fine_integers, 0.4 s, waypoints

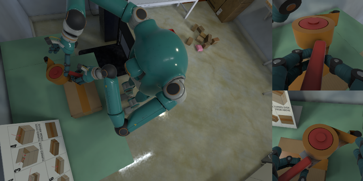R 517 -110 324, 55 15 -82, 19 -98 -5, 126, tips 0 -75 146, 12 74 147, -12 74 147. L 470 -58 248, 64 -45 -63, -57 -82 0, 16, tips 0 18 145, 12 -15 146, -12 -15 146. Base. Camera 416 304 931, -31 -23 -92, -90 39 21
51739,-10970,32395,-28878,-2456,-8975,12610,0,-7501,14596,1152,7446,14667,-1152,7360,14681,46995,-5843,24842,24993,-7881,11985,1595,0,1807,14518,1151,-1485,14612,-1151,-1511,14557,0,0,0

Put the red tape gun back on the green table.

51838,-11004,32469,-28944,-2280,-8939,12610,0,-7534,14588,1151,7437,14673,-1151,7387,14671,46958,-6128,24929,24920,-7565,12082,70,0,-761,13362,1152,650,13527,-1152,772,13403,2,-8,1
